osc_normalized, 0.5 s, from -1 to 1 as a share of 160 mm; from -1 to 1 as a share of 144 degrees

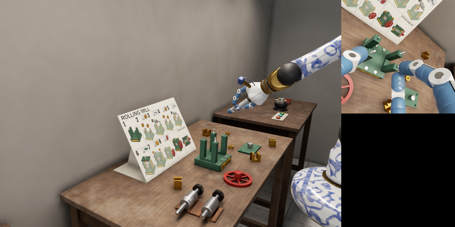R 480 11 1119, 78 -21 -59, -5 -96 26, 31, tips 0 -51 146, 9 5 146, -8 5 146. Base. Camera 100 1064 1402, 53 -80 -28, -83 -56 1

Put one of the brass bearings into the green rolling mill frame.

[0.045, -0.450, -0.473, -0.018, 0.057, 0.104, 0.56, 0.000, 0.000, 0.000, 0.000, 0.000, 0.000, 0.000, 0.000, 0.000, 0.000, 0.000, 0.000]
